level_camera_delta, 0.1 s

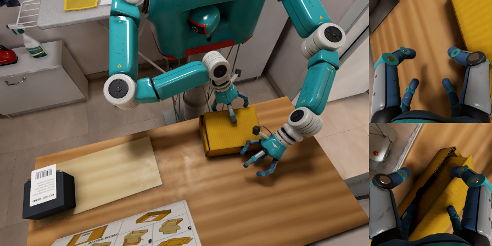R 174 619 406, 39 91 -14, 5 -18 -98, 93, tips 0 -51 123, 52 0 123, 0 56 123, -48 0 122. L 229 657 208, -57 74 -34, -51 1 86, 73, tips 0 45 123, 41 0 123, 0 -41 123, -41 0 123. Base. Camera 708, -1 87 49, 100 1 0

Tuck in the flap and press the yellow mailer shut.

R498525504503504500482t500501500i498500500m500489501r497500501 L501501499500500500499t500499500i500500500m500500500r500500499 B500500500
